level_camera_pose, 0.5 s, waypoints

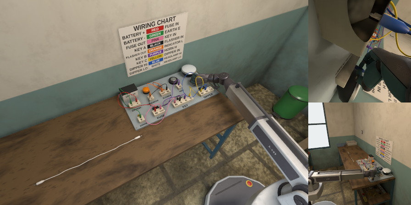R 273 788 918, -42 31 85, -89 5 -45, 0, tips 17 38 105, 19 56 103, 7 33 70, -8 29 64, -17 30 57. Base. Camera 841, -2 76 65, 100 3 0
R568697480458531585411505455000t500500500i500500500m500500500r500500500l500500500 B500500500

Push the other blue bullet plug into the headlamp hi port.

R568698480458531585411504455000t504522482i505481483m499500500l501500502 B500501500
